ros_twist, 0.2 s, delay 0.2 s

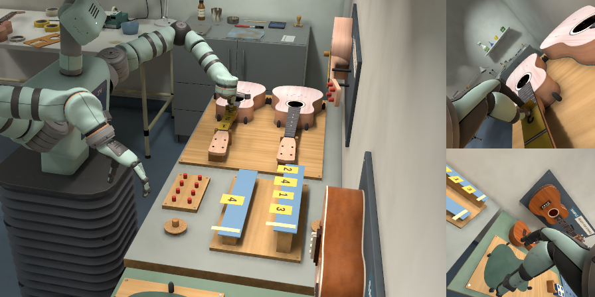R 381 -435 287, 0 0 -100, 97 -25 0, 81, tips 13 -10 103, 18 89 104, 3 90 105. L 449 462 87, -2 23 -97, 16 -96 -23, 0, tips 13 -33 104, 14 -45 106, 5 -37 58. Base. Camera 779 -1355 934, -17 86 -49, 98 20 2

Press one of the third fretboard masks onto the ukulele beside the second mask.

right_twist: {linear: {x: 0.000, y: 0.000, z: 0.000}, angular: {x: 0.00, y: 0.00, z: 0.00}}
right_gripper: {position: 0.081}
right_thumb: {thumb_x: 0.000, thumb_y: 0.000, thumb_z: 0.000}
right_index: {index_x: 0.000, index_y: 0.000, index_z: 0.000}
right_middle: {middle_x: 0.000, middle_y: 0.000, middle_z: 0.000}
left_twist: {linear: {x: 0.000, y: 0.000, z: 0.000}, angular: {x: 0.00, y: 0.00, z: 0.00}}
left_gripper: {position: 0.000}
left_thumb: {thumb_x: 0.000, thumb_y: 0.000, thumb_z: 0.000}
left_index: {index_x: 0.000, index_y: 0.000, index_z: 0.000}
left_middle: {middle_x: 0.000, middle_y: 0.000, middle_z: 0.000}
cmd_vel: {linear: {x: 0.000, y: 0.000}, angular: {z: 0.00}}
